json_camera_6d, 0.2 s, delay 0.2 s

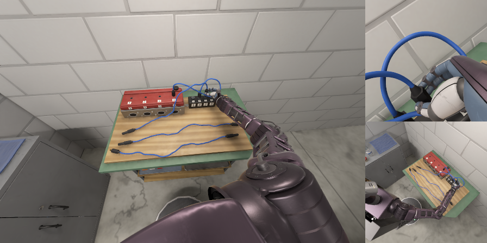R 159 -193 791, -74 -26 62, 63 -58 52, 16, tips 10 26 104, 20 54 105, 5 54 105, -9 36 47, -18 35 43. Base. Head -25 52. Camera 644, 0 -61 -79
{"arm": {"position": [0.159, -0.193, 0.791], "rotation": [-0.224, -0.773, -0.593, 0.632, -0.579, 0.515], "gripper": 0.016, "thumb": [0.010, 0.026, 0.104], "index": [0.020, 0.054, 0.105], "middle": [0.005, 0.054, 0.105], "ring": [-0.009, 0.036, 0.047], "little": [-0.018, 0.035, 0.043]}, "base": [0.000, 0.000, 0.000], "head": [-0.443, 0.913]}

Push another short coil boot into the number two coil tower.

{"arm": {"position": [0.158, -0.188, 0.797], "rotation": [-0.224, -0.773, -0.594, 0.632, -0.579, 0.515], "gripper": 0.001, "thumb": [0.013, 0.041, 0.099], "index": [0.019, 0.047, 0.103], "middle": [0.005, 0.046, 0.102], "ring": [-0.009, 0.036, 0.047], "little": [-0.018, 0.034, 0.043]}, "base": [0.000, 0.000, 0.000], "head": [-0.443, 0.913]}
